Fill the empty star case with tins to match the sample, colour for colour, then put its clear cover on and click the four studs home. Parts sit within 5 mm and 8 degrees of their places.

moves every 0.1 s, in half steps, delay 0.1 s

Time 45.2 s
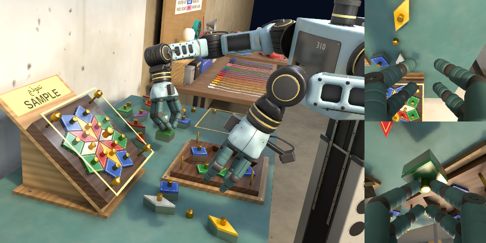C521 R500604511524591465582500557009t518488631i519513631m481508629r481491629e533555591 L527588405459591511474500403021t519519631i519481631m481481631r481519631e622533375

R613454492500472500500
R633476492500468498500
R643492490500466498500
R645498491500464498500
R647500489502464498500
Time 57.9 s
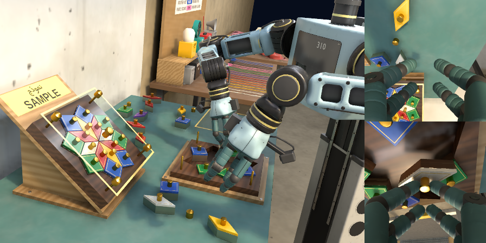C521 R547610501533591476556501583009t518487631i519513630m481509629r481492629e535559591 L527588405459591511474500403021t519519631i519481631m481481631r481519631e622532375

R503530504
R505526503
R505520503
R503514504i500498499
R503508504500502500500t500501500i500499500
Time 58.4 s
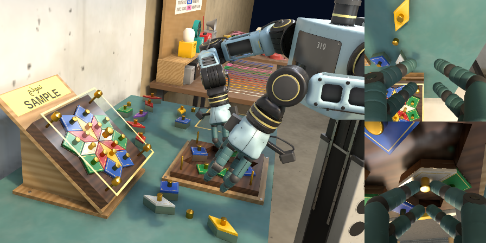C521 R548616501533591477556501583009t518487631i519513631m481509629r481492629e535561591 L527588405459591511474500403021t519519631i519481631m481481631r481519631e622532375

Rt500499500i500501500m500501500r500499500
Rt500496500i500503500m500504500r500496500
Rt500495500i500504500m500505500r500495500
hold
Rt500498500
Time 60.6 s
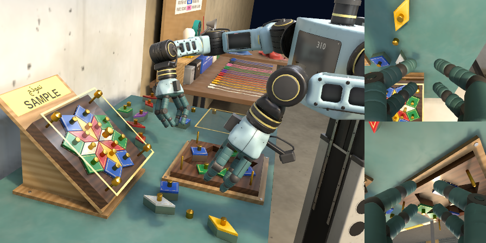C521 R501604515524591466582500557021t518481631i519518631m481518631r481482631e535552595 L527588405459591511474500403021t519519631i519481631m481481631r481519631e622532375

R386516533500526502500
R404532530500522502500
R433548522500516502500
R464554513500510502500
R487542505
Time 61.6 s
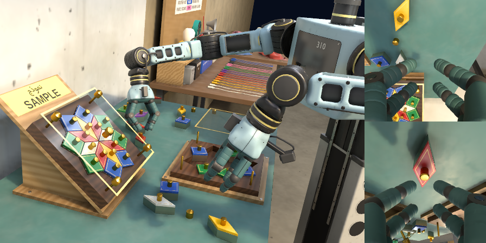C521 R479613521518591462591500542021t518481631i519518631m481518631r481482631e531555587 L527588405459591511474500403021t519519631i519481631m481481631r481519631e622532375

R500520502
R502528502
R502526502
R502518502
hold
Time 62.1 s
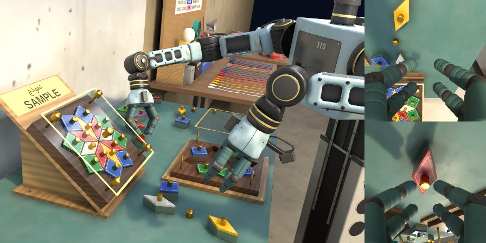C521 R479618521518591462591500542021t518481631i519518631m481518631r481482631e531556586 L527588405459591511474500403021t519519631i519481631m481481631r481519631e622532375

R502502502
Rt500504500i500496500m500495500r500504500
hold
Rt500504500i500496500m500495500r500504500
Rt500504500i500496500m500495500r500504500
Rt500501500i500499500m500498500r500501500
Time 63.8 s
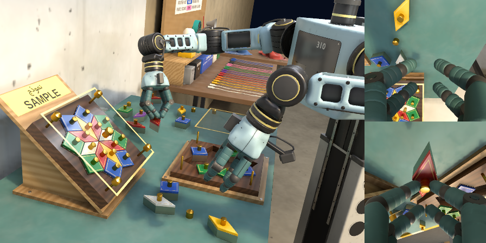C521 R490600517518591463589501545009t518487631i519513630m481507629r481491629e534551594 L527588405459591511474500403021t519519631i519481631m481481631r481519631e622532375

R631488453500486498500
R632496455500486498500e506502509
R633498453497486496500e500502500
R631500453497488496500
R626506456499488496500
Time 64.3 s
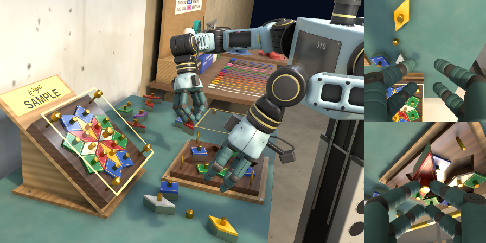C521 R519597506521591465584501554009t518487631i519513630m481507629r481491629e536550597 L527588405460591511474500403021t519519631i519481631m481481631r481519631e622532375

R599528466500490498500
R567550478
R534562489
R516560497
R506542501
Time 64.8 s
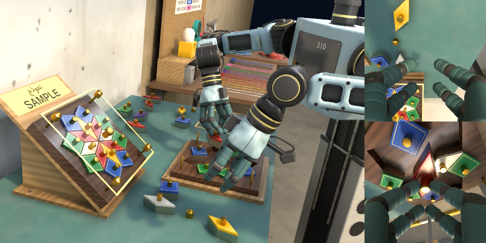C521 R538603500524591466581500559009t518487631i519513630m481507629r481491629e535554594 L527588405459591511474500403021t519519631i519481631m481481631r481519631e622533375

hold
hold
hold
hold
R500500502498498500500
R500502502498496500500
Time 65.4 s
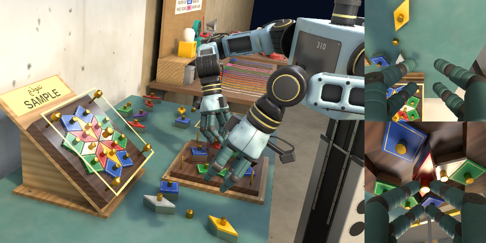C521 R538608499525591466581500559009t518487631i519513630m481507629r481491629e536557594 L527588405459591511474500403021t519519631i519481631m481481631r481519631e622533375

R500504502
R500504502
R502508502
R502512502
R502520502
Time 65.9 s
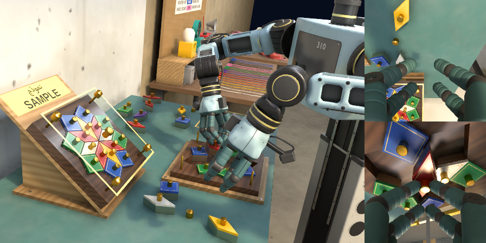C521 R538609500525590465580501560009t518487631i519513630m481507629r481491629e536557594 L527588405459591511474500403021t519519631i519481631m481481631r481519631e622533375

R502528502
R501530504
R499526504500498500500
R499520504
R500514502t500502499i500497499
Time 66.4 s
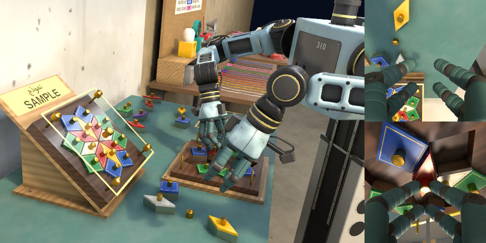C521 R538615500525590466580500560009t518487631i519513630m481507629r481491629e537559594 L527588405459591511474500403021t519519631i519481631m481481631r481519631e622533375

Rt500501500i500499500
Rt500499500i500501500m500501500r500499500
Rt500497500i500503500m500504500r500496500
Rt500496500i500504500m500505500r500495500
Rr500496500
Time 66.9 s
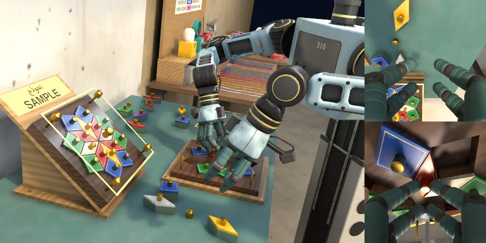C521 R538616500526590466579500561012t518486631i519514631m481508629r481490629e537559594 L527588405459591511474500403021t519519631i519481631m481481631r481519631e622533375

Rm500506501r500496501
Rt500499500i500502500m500506501r500496501
Rt500499500r500496501
Rm500504501r500497501
Rr500497501
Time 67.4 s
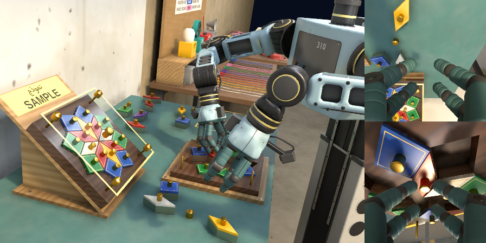C521 R538616500526590466579501561019t518482631i519518631m481516630r481484630e537559594 L527588405459591511474500403021t519519631i519481631m481481631r481519631e622533375

Rr500498501
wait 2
R500472502
R497448507500502500500
R477428519500510500500
R454430536500520500500
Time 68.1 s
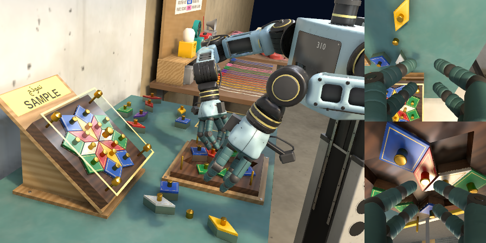C521 R538613500525590466580501561020t518482631i519518631m481518631r481482631e537558594 L527588405459591511474500403021t519519631i519481631m481481631r481519631e622533375

R428452555500532500500
R408474570500540500500
R397492576500544500500
R392498579500546500500
R392500579500546500500
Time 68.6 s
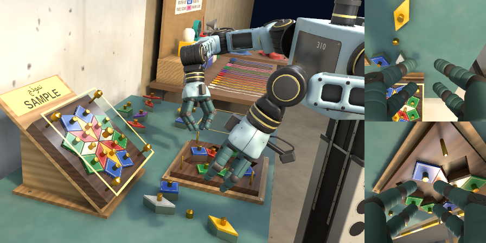C521 R521604512516590460592500539020t518482631i519518631m481518631r481482631e541552603 L527588405459591511474500403021t519519631i519481631m481481631r481519631e622533375

R390500581500548500500
R392500581500548500500
R392500581502548502500
R392498581502546502500
R392500581502546502500
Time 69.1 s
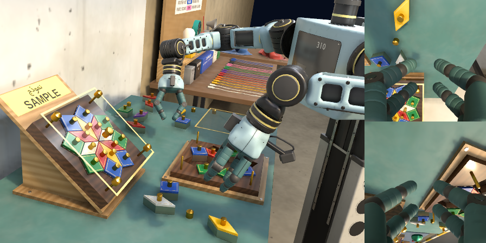C521 R500604527504590457600500510020t518482631i519518631m481518631r481482631e546549609 L527588405459591511474500403021t519519631i519481631m481481631r481519631e622533375

R392500581500546502500e493488497
R394502581500546502500e488492492
R401514575500544502500
R415530564502538502500
R442546544502526502500
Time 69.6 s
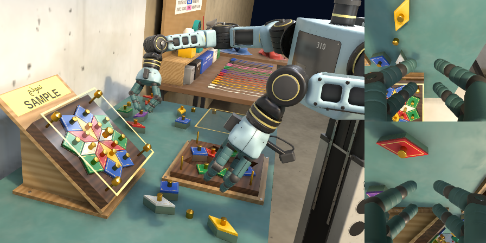C521 R475605545490590458597499474020t518482631i519518631m481518631r481482631e545547609 L527588405459591511474500403021t519519631i519481631m481481631r481519631e622533375

R468554525502516502500
R488542511
hold
hold
hold
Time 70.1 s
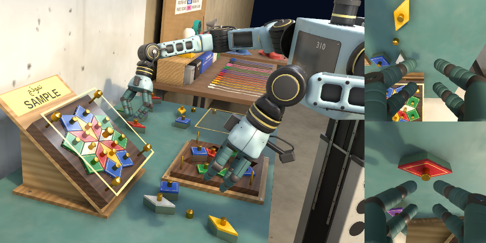C521 R468613550486591460594500465020t518482631i519518631m481518631r481482631e544550606 L527588405459591511474500403021t519519631i519481631m481481631r481519631e622533375

hold
hold
hold
R504498497
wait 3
R502508502
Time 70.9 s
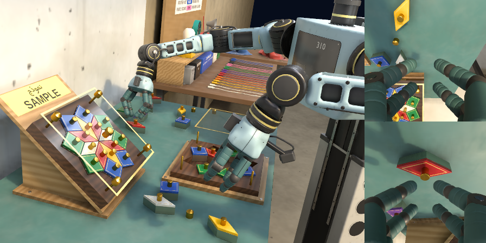C521 R469613549485591461594500465020t518482631i519518631m481518631r481482631e544550606 L527588405459591511474500403021t519519631i519481631m481481631r481519631e622533375

R502518502
R502526502
R504526501
R504520501
hold
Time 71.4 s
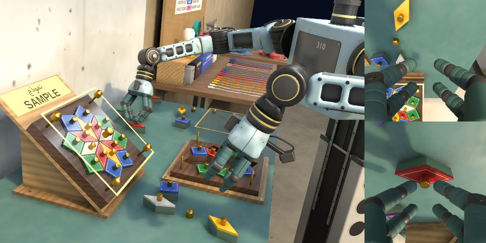C521 R469617549485591461594500465020t518482631i519518631m481518631r481482631e544551606 L527588405459591511474500403021t519519631i519481631m481481631r481519631e622533375

hold
Rt500504500i500496500m500496500r500505500
hold
Rt500504500i500496500
Rt500504500i500496500m500496500r500505500
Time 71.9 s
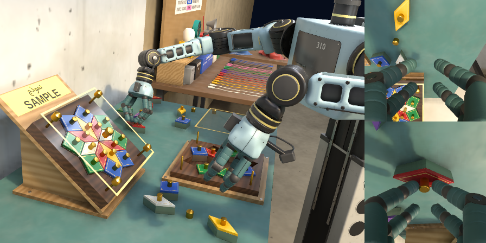C521 R469618549485591461594500465014t518485631i519515631m481515631r481485631e544552606 L527588405459591511474500403021t519519631i519481631m481481631r481519631e622533375

Rt500501500i500499500m500499500r500502500
Rt500503499i500496499m500496499r500505498
R502494500t500502499
R502472500t500503499i500495498m500496499r500504498
R504446497
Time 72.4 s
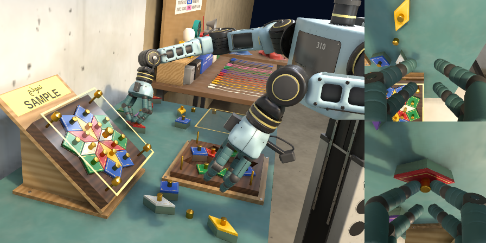C521 R469618549485591461594500465010t518487631i519514631m481511630r481490630e544552606 L527588405459591511474500403021t519519631i519481631m481481631r481519631e622533375

R516424487500494500500
R532418469500486500500i500496499r500501500
R556434444500476500500
R575458426500468500500
R588478413500462498500
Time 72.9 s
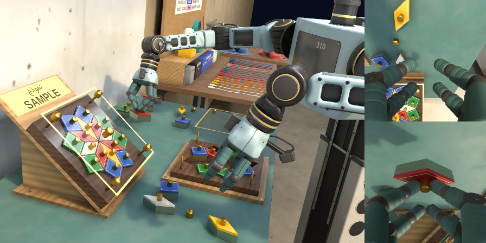C521 R474604544488591460596501473010t518487631i519513631m481509630r481492629e545548608 L527588405459591511474500403021t519519631i519481631m481481631r481519631e622533375

R594488408500460498500
R595490405500458498500
R595492405498458498500
R595492405498458498500
R597494405498458498500
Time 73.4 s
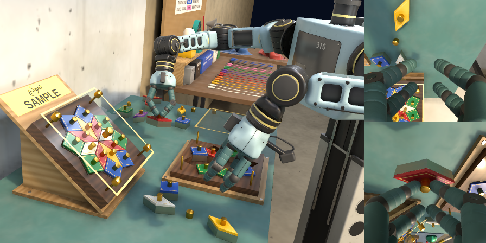C521 R493602524500591458600501501010t518487631i519513631m481509630r481492629e543548607 L527588405460591511474500403021t519519631i519481631m481481631r481519631e622533375

R596494407500458498500
R596496407500458500500e464512454
R596498407500460500500e463512448
R596498409500460500500e461514440
R596498409500460498500e462518434
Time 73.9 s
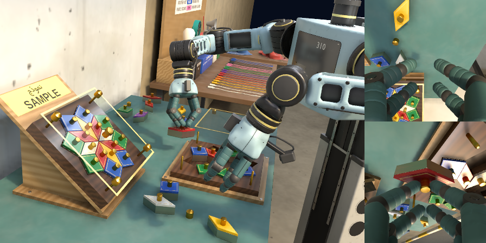C521 R513601505512591460595500530010t518487631i519513631m481509630r481492629e537551599 L527588405460591511474500403021t519519631i519481631m481481631r481519631e622533375

R594500412500460498500e463520426
R589508415498462498500e466520423
R580518423498464500500
R556534446498474500500
R535542471
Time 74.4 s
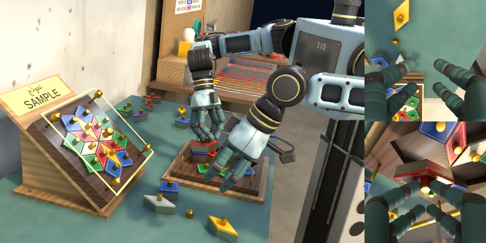C521 R531603487523591465584500555009t518487631i519513631m481509630r481492629e530555584 L527588405460591511474500403021t519519631i519481631m481481631r481519631e622533375

R514536491
hold
hold
hold
hold
hold
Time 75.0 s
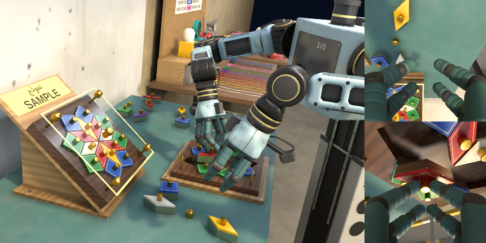C521 R534608484525591465581500558009t518487631i519513631m481509630r481492629e529558580 L527588405459591511474500403021t519519631i519481631m481481631r481519631e622533375

hold
R501500504
hold
R501500504
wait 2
R501500504500498498500
R499500504500496498500
hold
R500502502
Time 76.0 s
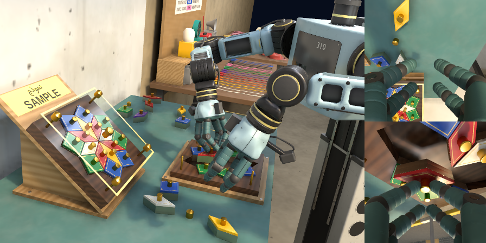C521 R534609485525590466581500559009t518487631i519513631m481509630r481492629e529558580 L527588405459591511474500403021t519519631i519481631m481481631r481519631e622533375

R502506502
R502512502
R502522502
R502528502
R502530502500498500500
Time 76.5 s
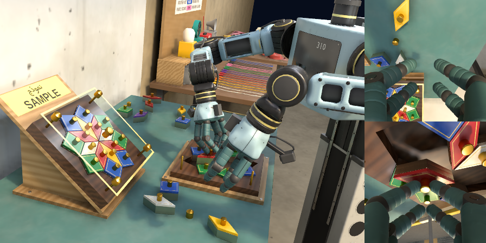C521 R534611485526590466580499559009t518487631i519513631m481509630r481492629e530559580 L527588405459591511474500403021t519519631i519481631m481481631r481519631e622533375

R502526500500496500500
R500520500
R500514500500496500500
Rt500501500i500499500
Rt500499500i500501500m500501500r500499500
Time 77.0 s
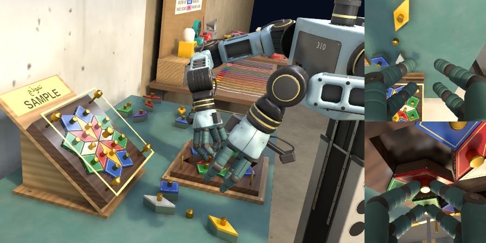C521 R534616485527590466579499561009t518487631i519513631m481509630r481492629e530561579 L527588405459591511474500403021t519519631i519481631m481481631r481519631e622533375

Rt500497500i500503500m500504500r500496500
Rt500495500i500504500m500505500r500495500
Ri500504500
Rt500498500m500505501r500494501
Rt500499500m500504501r500495501
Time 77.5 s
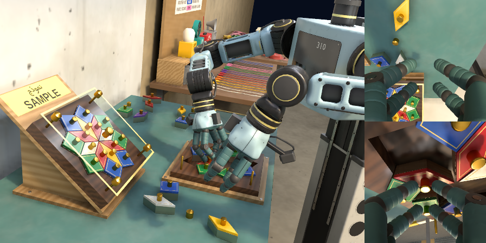C521 R534616485527590467579499562018t518483631i519517631m481513630r481488629e530561579 L527588405459591511474500403021t519519631i519481631m481481631r481519631e622533375

Rm500504501r500495502
hold
Rr500497501
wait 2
R502472502
R499448506498502500500
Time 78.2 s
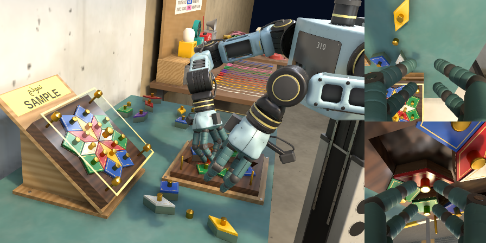C521 R534616485527590467579499562020t518482631i519518631m481518631r481482631e530561579 L527588405459591511474500403021t519519631i519481631m481481631r481519631e622533375

R482428524498508500500
R465430548500518500500
R444452575500526500500
R431474592500534500500m500501500
R421492602500536500500
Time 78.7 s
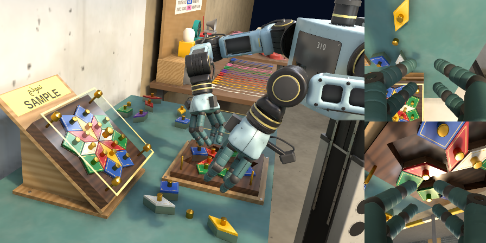C521 R530606489525590465582500557020t518482631i519518631m481518631r481481631e531556586 L527588404459591511474500403021t519519631i519481631m481481631r481519631e622533375

R419498606500538500500
R418500608502538500500
R420500608502538500500
R419500606502538502500
R417500606500538502500
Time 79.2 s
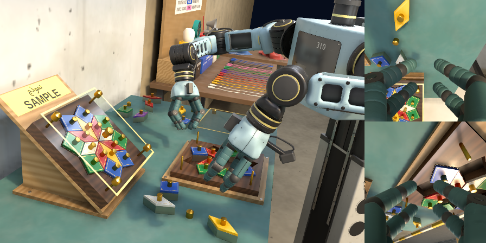C521 R514604510515590459594499533020t518482631i519518631m481518631r481481631e540551602 L527588405459591511474500403021t519519631i519481631m481481631r481519631e622533375

R417500606500538502500
R417500606500538500500
R419498606502538500500
R419498606502540500500
R420500608502540502500
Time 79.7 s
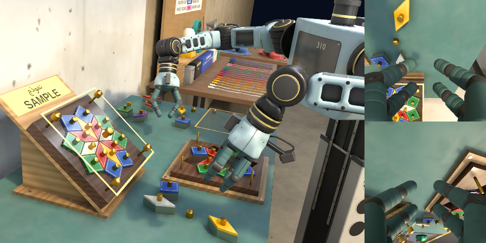C521 R494604534502590457600499504020t518482631i519518631m481518631r481481631e548548611 L527588405459591511474500403021t519519631i519481631m481481631r481519631e622533375

R418500608500540502500
R418500608500538502500
R418500608502538502500e496490499
R419498606502538502500
R419498606502540502500
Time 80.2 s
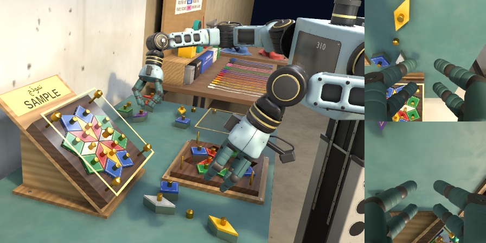C521 R476604556491590458597499476020t518482631i519518631m481519631r481481631e550546613 L527588405459591511474500403021t519519631i519481631m481481631r481519631e622533375

R419498606502540502500
R419502606502538502500
R426514599502536502500
R437530584502530502500
R456546556502522502500
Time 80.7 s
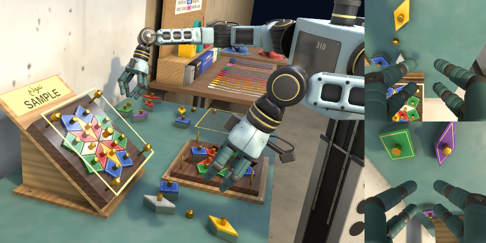C521 R459604578480591463587499451020t518482631i519518631m481519631r481481631e546546609 L527588405459591511474500403021t519519631i519481631m481481631r481519631e622533375

R476554531
R490542512502506502500
hold
hold
hold
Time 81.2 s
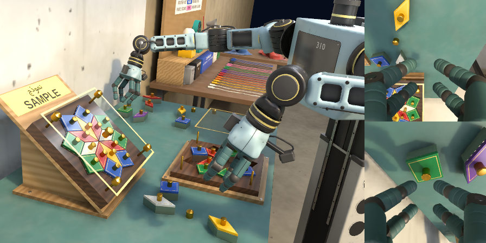C521 R453613586476591465582500443020t518482631i519518631m481519631r481481631e542550604 L527588405459591511474500403021t519519631i519481631m481481631r481519631e622533375

hold
hold
hold
R503496495
hold
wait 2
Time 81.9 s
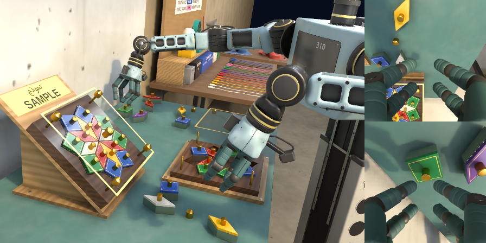C521 R453613586476591466582500442020t518482631i519518631m481519631r481481631e542550605 L527588405460591511474500403021t519519631i519481631m481481631r481519631e622533375

hold
R502510500
R504520499
R504528499
R504526499
R504518499
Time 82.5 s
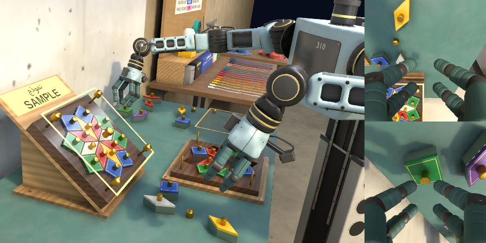C521 R453616586476591466582500443020t518482631i519518631m481519631r481481631e542551604 L527588405459591511474500403021t519519631i519481631m481481631r481519631e622533375

hold
hold
Rt500504500i500495500m500496500r500505500
hold
Rt500504500i500495500r500505500
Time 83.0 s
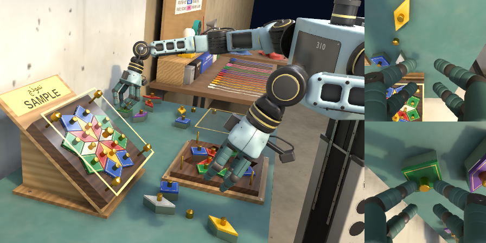C521 R453618585476591466582500442020t518482631i519518631m481518631r481481631e542552604 L527588405459591511474500403021t519519631i519481631m481481631r481519631e622533375

Rt500504500i500495500m500496500r500505500
Ri500497500m500496500
Rt500502500i500497499m500498500r500503499
R502494500t500502499i500495498m500498499r500503499
R502470500t500504498i500493497m500496498r500505498
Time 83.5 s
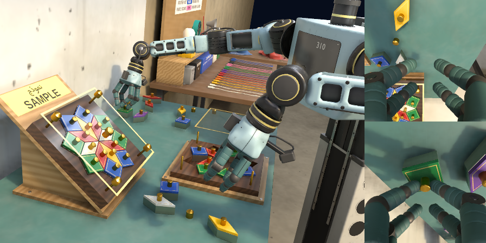C521 R453618585476591466582500442011t518487631i519513632m481512631r481489631e542552604 L527588405459591511474500403021t519519631i519481631m481481631r481519631e622533375

R505444497i500493498m500496499
R521420483500494500500t500504499
R542416465498484500500m500499500
R568432441498472500500
R591456425500464500500
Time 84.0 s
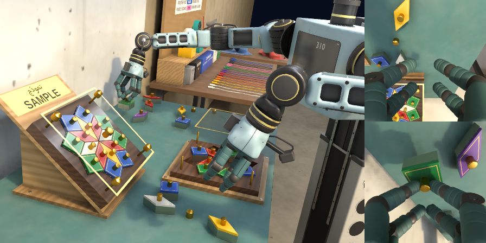C521 R455608583476591465583500445009t518487631i519512631m481509629r481493629e545547608 L527588405460591511474500403021t519519631i519481631m481481631r481519631e622533375

R605474412500458498500
R610482406500456498500
R609484404498456498500
R609486404498456498500
R610488406498456498500
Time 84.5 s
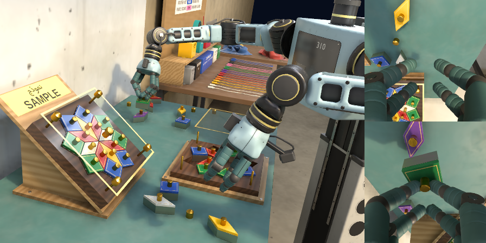C521 R473601568485591461594501466009t518487631i519512631m481509629r481493629e554543616 L527588405460591511474500403021t519519631i519481631m481481631r481519631e622533375

R612486406500454498500
R612486406499454496500
R612486406499454496500
R610486408497456496500
R610486408498456498500
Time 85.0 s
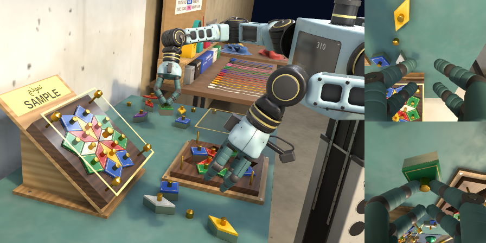C521 R495599548498591459600501497009t518487631i519512631m481509629r481493629e557542618 L527588405460591511474500403021t519519631i519481631m481481631r481519631e622533375

R610488408498456498500
R610492406500454498500e467512480
R610496406500454498500
R610498408500456498500
R610500408500456498500
